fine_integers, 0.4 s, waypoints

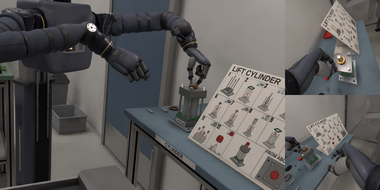R 494 -64 205, 12 70 -71, 99 -17 0, 11, tips 15 28 124, 15 65 125, 6 43 74, -10 40 66, -21 39 59. L 582 188 165, 0 -20 -98, -100 -2 1, 0, tips 18 -38 124, 17 -56 125, 6 -44 65, -10 -41 57, -21 -40 52. Base. Camera 1056 -956 427, -51 82 -26, 83 54 9
49435,-6419,20528,-19216,-16256,-7988,1133,1468,2791,12439,1502,6541,12503,628,4307,7375,-959,4015,6572,-2098,3918,5949,58237,18776,16533,21349,-20864,2112,0,1807,-3780,12372,1676,-5637,12501,643,-4396,6479,-952,-4093,5743,-2128,-4027,5195,0,0,0

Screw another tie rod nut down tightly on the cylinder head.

49422,-6373,20548,-19224,-16261,-7987,1144,1480,2778,12441,1487,6499,12498,660,4343,7346,-962,4016,6572,-2162,3934,5955,58285,18955,16552,13951,-26027,1472,0,1507,-5170,11777,1882,-4075,11886,643,-4495,6327,-1006,-4150,5690,-2135,-4146,5082,-7,1,0
